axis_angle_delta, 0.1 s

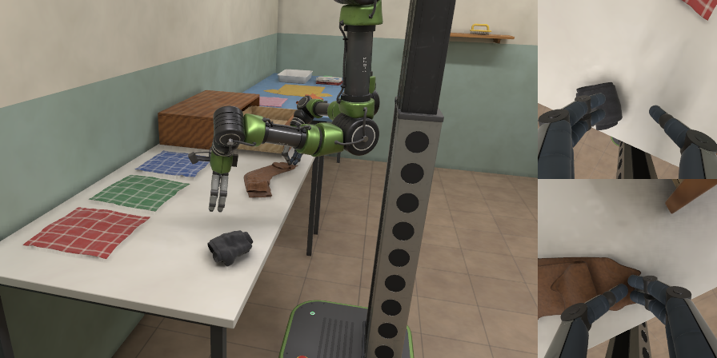R 306 -367 16, 4 7 -100, -55 -83 -8, 1, tips 0 -8 142, 12 9 144, -12 10 144. L 396 332 137, 13 5 -99, 36 -93 0, 59, tips 0 39 146, 12 -38 147, -12 -38 146. Base. Camera 30 1386 642, 19 -91 -37, -98 -22 3

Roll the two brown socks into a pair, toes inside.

right position: 0.2 0.3 0.1; rotation: -0.99 0.11 0.00 0.5; gripper: 0.3; thumb: 0.0 0.1 0.0; index: 0.0 -0.2 0.0; middle: 0.0 -0.2 0.0
left position: 0.0 0.0 0.0; gripper: 6.0; thumb: 0.0 0.0 0.0; index: 0.0 0.0 0.0; middle: 0.0 0.0 0.0
base: 0.0 0.0 0.0
